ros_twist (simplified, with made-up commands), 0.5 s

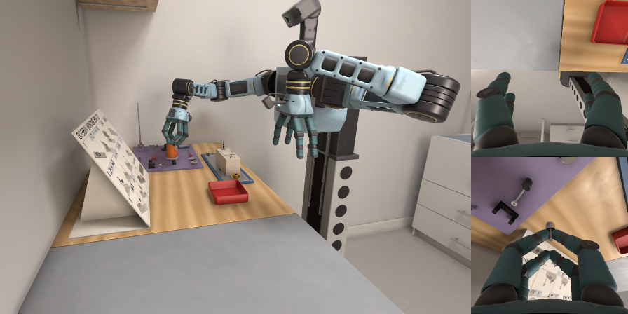R 537 -133 127, 25 25 -94, -73 68 -1, 1, tips 19 -7 131, 19 10 131, -19 5 130, -19 -5 130. L 285 360 219, 0 0 -100, 0 -100 0, 112, tips 19 66 131, 19 -66 131, -19 -66 131, -19 66 131. Base. Camera 658 1001 406, -30 -91 -29, -95 31 2

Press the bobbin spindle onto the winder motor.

right_twist: {linear: {x: -0.227, y: 0.128, z: 0.051}, angular: {x: 0.00, y: -0.01, z: 0.84}}
right_gripper: {position: 0.000}
right_thumb: {thumb_x: 0.000, thumb_y: 0.000, thumb_z: 0.000}
right_index: {index_x: 0.000, index_y: 0.000, index_z: 0.000}
right_middle: {middle_x: 0.000, middle_y: 0.000, middle_z: 0.000}
right_ring: {ring_x: 0.000, ring_y: 0.000, ring_z: 0.000}
left_twist: {linear: {x: 0.000, y: 0.000, z: 0.000}, angular: {x: 0.00, y: 0.00, z: 0.00}}
left_gripper: {position: 0.112}
left_thumb: {thumb_x: 0.000, thumb_y: 0.000, thumb_z: 0.000}
left_index: {index_x: 0.000, index_y: 0.000, index_z: 0.000}
left_middle: {middle_x: 0.000, middle_y: 0.000, middle_z: 0.000}
left_ring: {ring_x: 0.000, ring_y: 0.000, ring_z: 0.000}
cmd_vel: {linear: {x: 0.000, y: 0.000}, angular: {z: 0.000}}
